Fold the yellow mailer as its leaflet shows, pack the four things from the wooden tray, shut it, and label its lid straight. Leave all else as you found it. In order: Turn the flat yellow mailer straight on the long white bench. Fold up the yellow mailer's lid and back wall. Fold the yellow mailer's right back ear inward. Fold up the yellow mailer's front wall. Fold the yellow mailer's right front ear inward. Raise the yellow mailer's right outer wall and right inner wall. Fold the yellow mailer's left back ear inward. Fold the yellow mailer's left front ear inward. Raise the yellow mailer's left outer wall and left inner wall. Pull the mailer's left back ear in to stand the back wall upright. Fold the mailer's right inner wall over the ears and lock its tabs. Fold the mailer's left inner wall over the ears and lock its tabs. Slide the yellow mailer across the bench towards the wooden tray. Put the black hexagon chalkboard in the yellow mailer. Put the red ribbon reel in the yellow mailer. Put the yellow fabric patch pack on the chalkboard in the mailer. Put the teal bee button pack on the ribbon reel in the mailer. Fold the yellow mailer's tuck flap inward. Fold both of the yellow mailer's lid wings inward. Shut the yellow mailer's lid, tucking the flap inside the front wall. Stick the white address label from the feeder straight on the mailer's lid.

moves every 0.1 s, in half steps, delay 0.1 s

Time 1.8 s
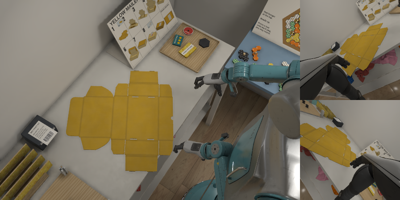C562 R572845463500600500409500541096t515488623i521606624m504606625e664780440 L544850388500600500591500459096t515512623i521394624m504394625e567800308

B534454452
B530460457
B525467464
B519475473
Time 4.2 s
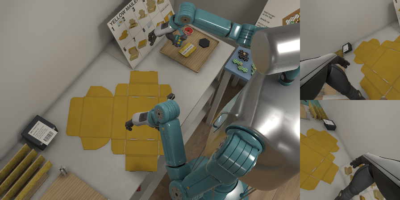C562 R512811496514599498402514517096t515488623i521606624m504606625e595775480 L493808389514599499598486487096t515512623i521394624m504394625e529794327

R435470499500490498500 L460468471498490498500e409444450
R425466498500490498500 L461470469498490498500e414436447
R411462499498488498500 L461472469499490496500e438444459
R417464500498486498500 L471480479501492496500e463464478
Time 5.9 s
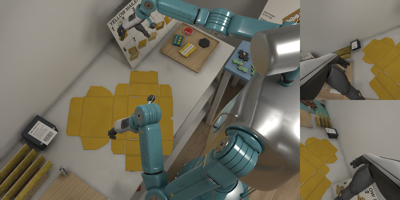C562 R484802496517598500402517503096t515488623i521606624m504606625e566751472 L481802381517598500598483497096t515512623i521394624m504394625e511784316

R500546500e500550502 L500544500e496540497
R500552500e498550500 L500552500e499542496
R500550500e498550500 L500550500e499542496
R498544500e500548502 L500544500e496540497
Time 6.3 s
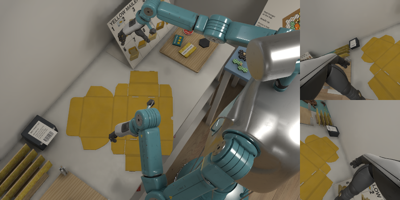C562 R484812496518598500402518503096t515488623i521606624m504606625e566761472 L481812381517598500598483497096t515512623i521394624m504394625e511793315

R498542500e500550502 L500544500e496540497
R500540500e499550504 L500540500e494540499
R500542500e501552504 L500540500e494540499
R502544500e501552504 L500542500e494540499
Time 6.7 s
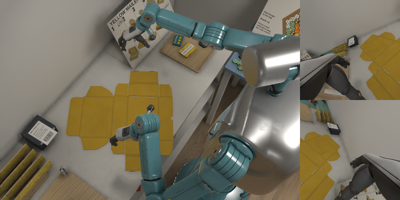C562 R484821496517599500402517503096t515488623i521606624m504606625e566772472 L481821381517598500598483498096t515512623i521394624m504394625e510801315

R502544500e499552504 L500542500e494538499
R500540500e499550504 L500540500e492538499
R500542500e499550504 L500542500e492538499
R500542500e499550504 L500542500e492538499
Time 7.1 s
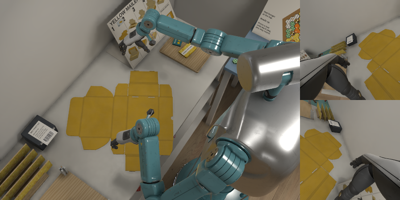C562 R484830496517598500402517503096t515488623i521606624m504606625e566783473 L481830381517598500598483498096t515512623i521394624m504394625e509809314

R500540500e499550504 L500540500e492538499
R500540500e499550504 L500538500e492538501
R500540500e499550504 L500538500e492536501
R500538500e499550504 L500538500e490536498
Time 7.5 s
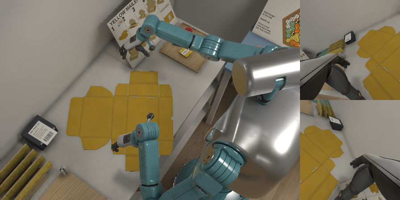C562 R484839496517598500402517503096t515488623i521606624m504606625e566794474 L481839381517598500598483497096t515512623i521394624m504394625e507817314

R500540500e499552506 L500542500e490536498
R500544500e499552506 L500544500e490538498
R500540500e499552506 L500540500e490538500
R500540500e497554504 L500540500e490538498
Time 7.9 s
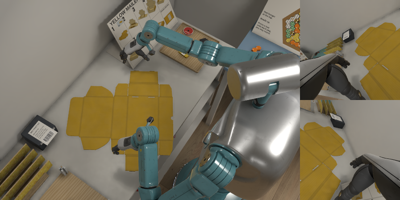C562 R484848496517598500402517503096t515488623i521606624m504606625e566806475 L481848381517598500598483498096t515512623i521394624m504394625e506825313

R502542500e499554506 L500542500e490538498
R500542500e499552506 L500542500e490536498
R500540500e497550506 L500540500e488536498
R500540500e497552506 L500538500e488536498
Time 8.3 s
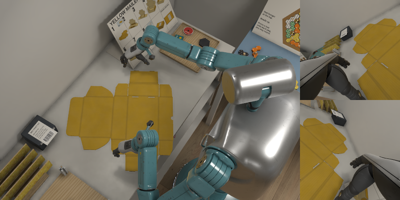C562 R484856496517598500402517503096t515488623i521606624m504606625e566817476 L481856381517598500598483498096t515512623i521394624m504394625e504833313

R500540500e499554506 L500540500e488536498
R500538500e497554506 L500538500e488536500
R500530500e497552508 L500532500e486536502
R500522500e497542508 L500522498e488530502
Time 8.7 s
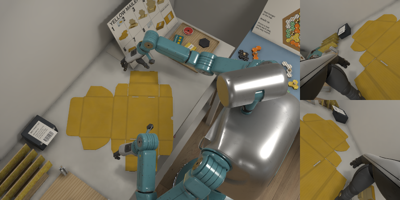C562 R484864496517598500402517503096t515488623i521606624m504606625e566829478 L481864381517598500598483497096t515512623i521394624m504394625e501841312

Re497524504 L500514498e492516501
L500504500
hold
hold
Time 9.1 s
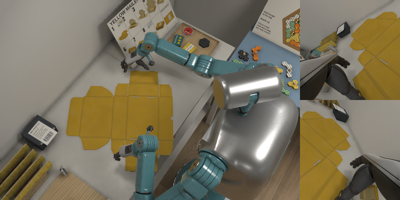C562 R484866496517599500402517503096t515488623i521606624m504606625e566832478 L481866381517599500598483497096t515512623i521394624m504394625e500843313

hold
hold
Re496506487
Re490508476
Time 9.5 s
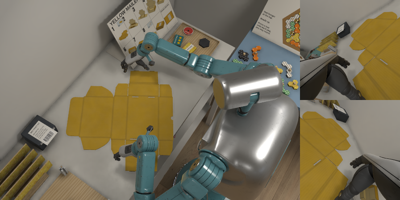C562 R484866496517599500402517503096t515488623i521606624m504606625e565832477 L481866381517598500598483497096t515512623i521394624m504394625e500843313

Re489508472
hold
hold
hold
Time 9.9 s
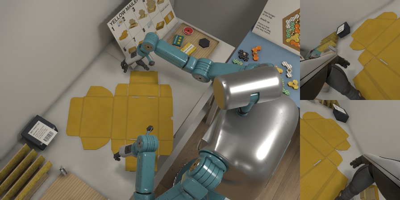C562 R484866496517599500402517503096t515488623i521606624m504606625e564833474 L481866381517598500598483497096t515512623i521394624m504394625e500843313

R502524498 L503524505
R507548497 L507548507
R509568493498498500500 L510564512498500500500
R509572493 L510568512
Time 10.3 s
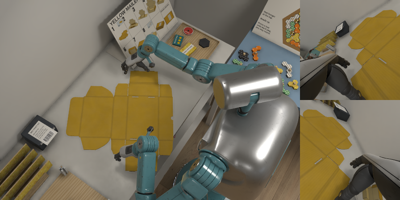C562 R485873496517598500402517503096t515488623i521606624m504606625e566837473 L482873382517598500598483498096t515512623i521394624m504394625e503845312

R510564491 L509564510
R508550491 L507550507
R505528495 L505528505
hold
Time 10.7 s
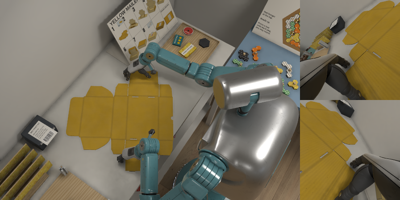C562 R486883494516599500401516502096t515488623i521606624m504606625e568840471 L483883384516599499599484498096t515512623i521394624m503394625e506848312

hold
hold
Rm501501501 Lm502499502
hold
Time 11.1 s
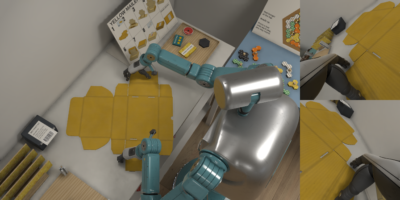C562 R486884494515599500401515502096t515488623i521606624m504606625e569841471 L484884384514599499599486498096t515512623i521394624m503394624e506848312

Re503492519
Re510486536 Lm503499501
Re511480542
Re509478540
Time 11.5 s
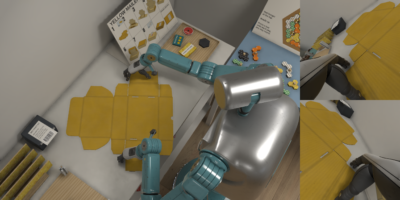C562 R486884494515599500401515502096t515488623i521606624m504606625e570840475 L484884384514599499599486498096t515512623i521394624m503394625e506848312

Rm502502501e508474538
Re504472535 Lm503498501
Re503470533
R502514498m502503501e501468531
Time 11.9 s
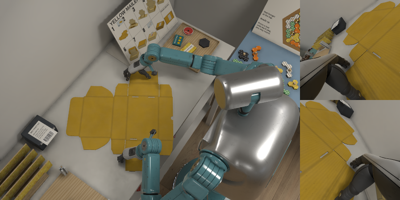C562 R486884494515599500401515502096t515488623i521606624m504606625e574834485 L484884384514599499599486498096t515512623i521394624m504394625e506848312

Re499466528
Re496464526
Re495470517 Lm503498501
hold
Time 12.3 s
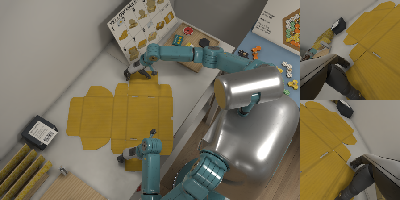C562 R486883494514599500401514503096t515488623i521606624m504605626e574827491 L484884384514599499599486498096t515512623i521394624m504394625e506848312

Rm501504500
hold
hold
R512510488 L512510512
R524508478 L521506522
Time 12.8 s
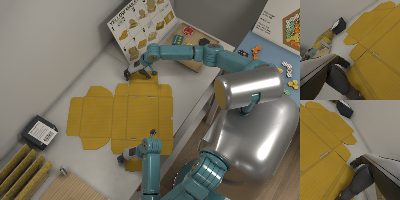C562 R487883493515599500401515503096t515488623i521606624m504608625e575827492 L484884384514599499599486499096t515512623i521394624m504392625e507848313

R532506479499502494500m502502500 L519504517501506492500m504500501
R535506486499506494500m502498501 L511506504501510492500m503503501
R540506491499510494500m501496501 L505506495501512494500m502505501
R546506490499512496500m500494501 L505506493499514494500m502506501
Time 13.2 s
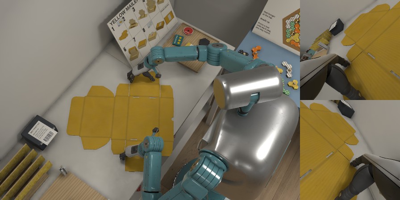C562 R494883490515599499401515507096t515488623i521606624m505613625e582830495 L486883386515599499599485494096t515512623i521394624m506389625e507849314

R555508489499512496500m500493501 L505506493499516494500m501507502
R559506486499514496500m500492501 L506506491499516494500m501508502
R562506482499516496500m500492501 L506506489501516496500m500508502
R563506478499516496500m499492501e548506516 L506506489501518496500m500509501
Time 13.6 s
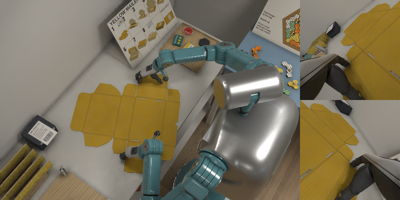C562 R505883487515599498403515516096t515488623i521606624m505608625e593833499 L487883384515599497597485483096t515512623i521394624m506390625e506846309

R567506477499518496500 L506506489499518496500m499509501
R567506473499518496500m499495501 L506506489499518496500m499508501
R568506471499518496500 L506506487499518496500
R568506469499520496500 L504506487499518496500m498505501
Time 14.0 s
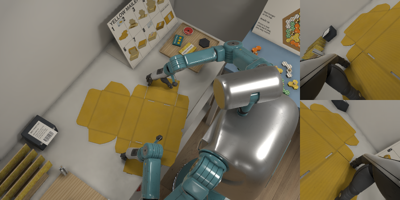C562 R518884482515599496405515528096t515488623i521606624m504605625e604834501 L487883382515599495594485471096t515512623i521394624m506394625e506843304

R567506467499520496500m500498501 L502506486499518496500
R565506464497518495500 L504506487499518496500
R563506464497518495500 L502506486499518496500
R561506464499518496500m500499501 L502506486499516496500m499504501
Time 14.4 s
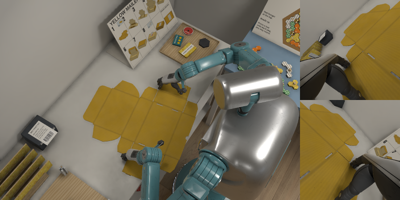C562 R531883475514599493410515541096t515488623i521606624m504605625e612837501 L488883380514599493590485458096t515512623i521394624m504395625e505838299

R555506465499516496500 L502506488499516496500m499503502
R550506466499514496500e519506497 L502506488497514495500
R546506465499514496500 L502506488497512495500
R542506469499514496500 L502506490497512495500m499503501e492478486
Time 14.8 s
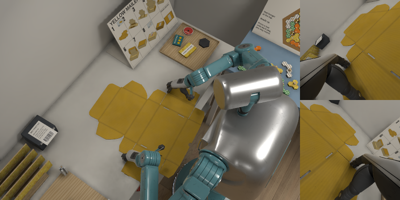C562 R541883467513599492415515550096t515488623i521606624m504607625e617838500 L487883378513599492585484449096t515512623i521394624m504394626e505834296

R537508472497512495500 L502508490499510496500
R530506477495510495500m500498501 L501504492498512498500
R521496493483514495500t500505501i500497501 L503484492498522500500
R512484512468518495500t500510503i500493502m500494501 L503460494502536502500
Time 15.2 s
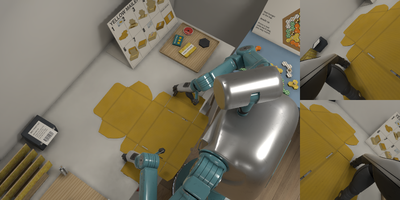C562 R547883463512598486420518557096t515489623i521605624m504608625e620840499 L488882377512599490578484440096t515512623i521394624m503396626e503829293

R507472528454526494500t500522504i500485504m500488501 L507442505505552509500m500500499
R505464533446532495500t500501500i500498500m500497499 L515440517506564511500m501497499
R492466535442534496500t500496499m500502499 L530458540506568513500
R480474537440534498500t500497499i500501499m500502500 L543482558508570514500
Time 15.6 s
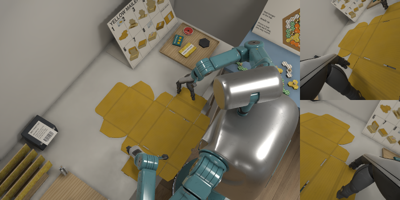C562 R547876468509586450433542561087t515498625i521596627m504602625e628832503 L491871381499600491546493412096t515512623i521394624m504395626e500820290

R467484537440536498500t500498499i500506498m500497500 L553498570508572512500
R459492536440536498500t500501499i500504498m500495500 L559502573508572514500
R454498533440536498500t500500499i500505498m500495500 L559504573508570514500
R456498533440536498500t500503499i500501498m500495500 L557504572508570514500
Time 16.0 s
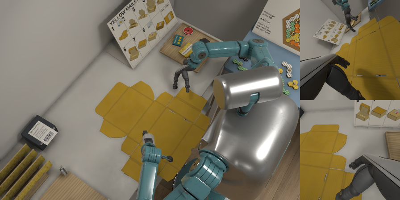C562 R538872474492556417450569551085t515497624i521596627m504598625e628833503 L502871396487599500496500400096t515512623i521394624m504394626e497830301

R456498531440536498500t500504500i500502499m500499500 L553504568508566514500
R457500529441534498500t500516501i500496501m500495500 L549504561506560511500
R461500526446532497500t500502500i500501499 L538502549505550509500
R464500520452530498500t499500500i500498499m500495500 L528500537505538507500
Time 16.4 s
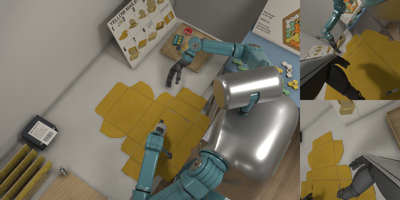C562 R529870480471517406461588528072t515508625i521596627m504593625e624839499 L512872410481597512454502411096t515512623i521394624m504394626e494837314

R471500515462524500500t500498500i500497499m500499500 L515500519504520503500
R480500513470518499500t500510500i500501500m500498500
R488500508484510499500t500499500i500505499m500499500 L500502500
Ri500500499
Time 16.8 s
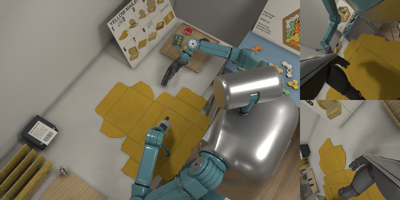C562 R523869483458496409465593512070t515509625i521597627m504591625e621842496 L514872412481597515446503416096t515512623i521394624m504394626e493837317

Ri500495499
Ri500495498
Rt500506500i500503500m500498500
Rt500499500i500501500m499500500
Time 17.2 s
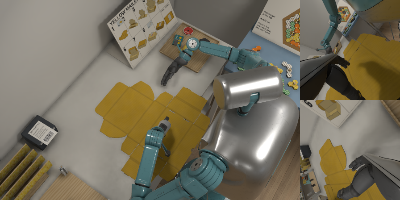C562 R523869483458496409465593512072t515505625i521593626m504590625e621842496 L514872412481597515446503416096t515512623i521394624m504394626e493837317

R496500501i500498500m500501500 B499500500
R493500505m500501500 B496500500
R488500508 B494501500
R488500510 B492501499
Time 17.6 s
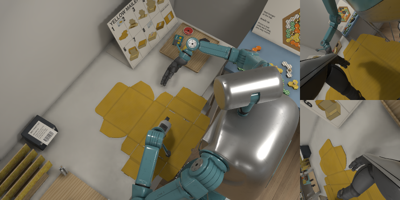C562 R523869483458496409465593512073t515503625i521591626m504591625e620842496 L515872411481597515446503416096t515512623i521394624m504394626e494837316

R484500511 B490500499
R482500513 B488500500
R479500515 B487500500
R477500516 B487501500
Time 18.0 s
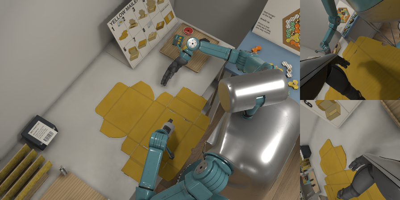C562 R523869483458496409465593512073t515503625i521591626m504591625e619842493 L519872408481597515446503416096t515512623i521394624m504394626e498837313

R475500518 L500500500 B486501500
R474500520 B485501500
R475500518 B484500500
R474500520 B484500500
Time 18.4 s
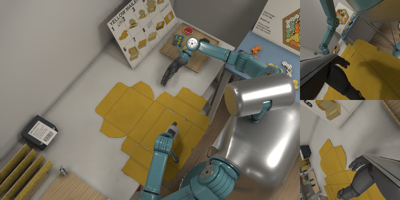C562 R523869483458496409465593512073t515503625i521591626m504591625e617841489 L524872404481597515446503416096t515512623i521394624m504394626e504837309

R472500520 B485501500
R475500518 B486501500
R475500516 B486501500
R479500517 B487500500
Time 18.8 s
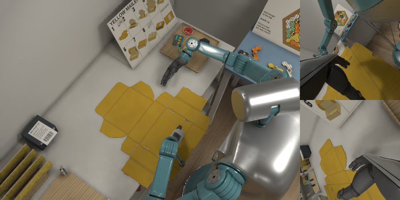C562 R523869483458496409464593512073t515503625i521591626m504591625e614838485 L529872400481597515446503416096t515512623i521394624m504394626e509837305

R481500515 B488500500
R482502513 B490500500
R484500511 B492501500
R488500508 B493501500
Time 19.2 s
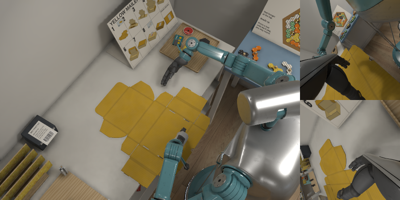C562 R523869483458496409464593512073t515503625i521591626m504591625e611835481 L533872398481597515446503416096t515512623i521394624m504394626e513837303

R493500505 B495500500
R495500503
hold
hold
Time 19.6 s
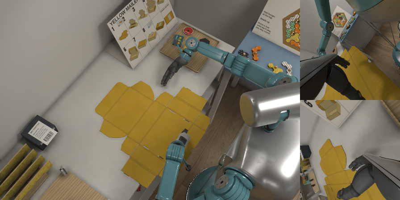C562 R523870483458496409465593512073t515503625i521591626m504591625e610834481 L534872397481597515446503416096t515512623i521394624m504394626e514837302

hold
hold
hold
R500500500
hold
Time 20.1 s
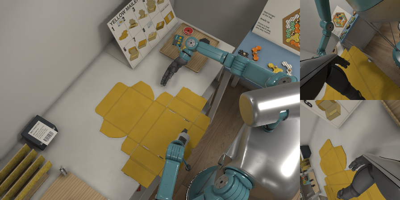C562 R523869483458496409465593513073t515503625i521591626m504591625e610834481 L534872397481597515446503416096t515512623i521394624m504394626e514837302

hold
R501498504 L501522504
R501496506500502500500 L503542507
L503546507
L501538506
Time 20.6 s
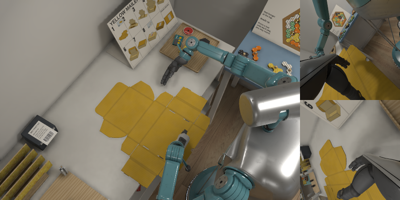C562 R523869484457496410465593513073t515503625i521591626m504591625e610834481 L535878398481597515446503416096t515512623i521394624m504394626e516840302

L501524504
hold
L500502500
hold
hold
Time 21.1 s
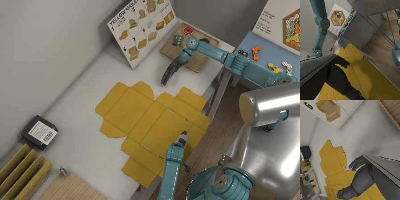C562 R523869484457496410465593513073t515503625i521591626m504591625e610834481 L535882398481597515446503416096t515512623i521394624m504394626e517841302

L500510500
L500520500502500502500
L502524498508500512500
L505524497515500521500
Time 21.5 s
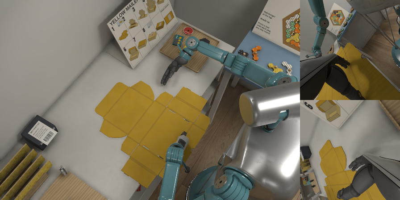C562 R523869484457496410465593513073t515503625i521591626m504591625e610834481 L535884399480597516446503416096t515512623i521394624m504394626e517842302

L507522495520500528500
L507520495519500530500
L505516497518500527500
R498500498 L503514496515500521500
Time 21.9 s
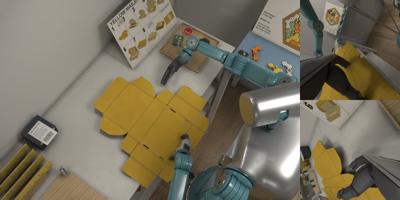C562 R523869484457496410465593513073t515503625i521591626m504591625e610834481 L535888398460587530445503416096t514513623i521394624m504394626e525846295

R489500482 L500508498510500512500
R478502462 Lt502499500
R467504442
R463504433
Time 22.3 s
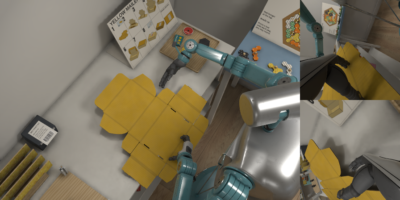C562 R519869477457496410465593513073t515503625i521591626m504591625e610837479 L535889398455583533445504417096t515513623i521394624m504394626e528847293

R463504431 L500502500500500500500t502499501
R466502435
R472502449
R478502462 L500500500498500498500
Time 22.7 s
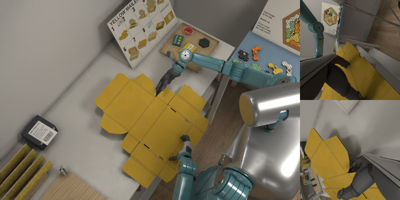C562 R512870463457496410465593513073t515503625i521591626m504591625e609841475 L535889398455583533445503417096t515512623i521394624m504394626e528847293

R489502480 L497492504490500486500
L495480505484500475500t502499500
L488466510490500486500
L479456515501500504500t499500500
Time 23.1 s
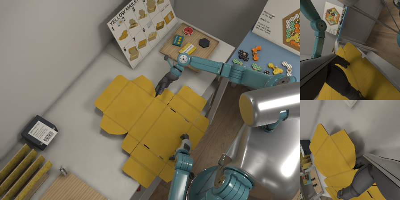C562 R510870461457496410465593513073t515503625i521591626m504591625e608841474 L534886399464589526445502416096t517511623i521394624m504394626e522844297

L467460525508500515500
L454476533509500518500
Ri501499499 L445486537511500520500
L447494536511500520500
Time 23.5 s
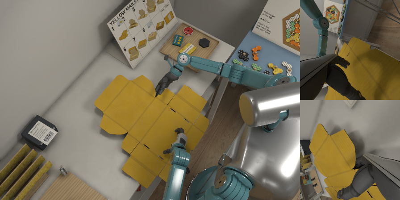C562 R511870461457496410465593513073t515503625i521591626m504591625e608841474 L525879405453583532445501416096t515512623i521394624m504394626e520844301

L459514528
Ri500499500 L472536520503500505500
L484540513
L491534507
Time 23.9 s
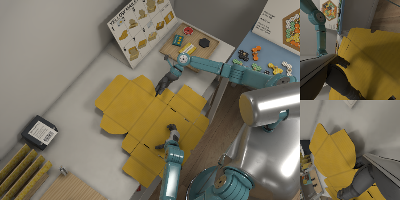C562 R511870461457496410465593513073t515503625i521591625m504591625e608841474 L518884410449579534445501416096t515512623i521394624m504394626e520845303

L494524501
Ri500496501 Lt501500500
Rm500498500 Li503501501
Ri500495501
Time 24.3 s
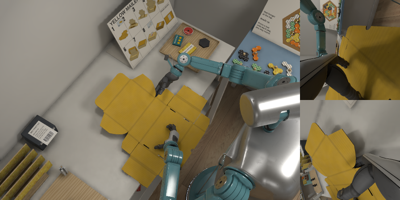C562 R511870461457496410465593513075t515503625i521593625m504592625e608841474 L518885411449578536445502417096t514513622i519394624m504394626e520845303

R498498500i500494501m500497500 Lt503499501i504501501
R503494496507500507500 Lt503498501
R510488490519500519500m500497500
R522482479533500534500i500494501 Lt503498501i505501501
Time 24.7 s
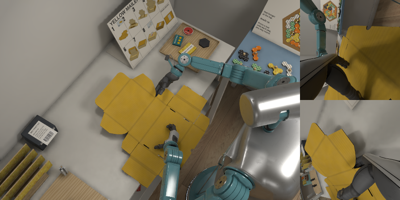C562 R512869460457500410459589519074t515503625i522592625m504592625e612843474 L518885411449578536444503417096t514513623i519394624m504394626e520845303

R531478471545500546500i500494500m500497500e588528507
R541478462552496551500i499493500 Lt504497501
R548482457554490552500i499493500 Li505501501
R554488456554486552500
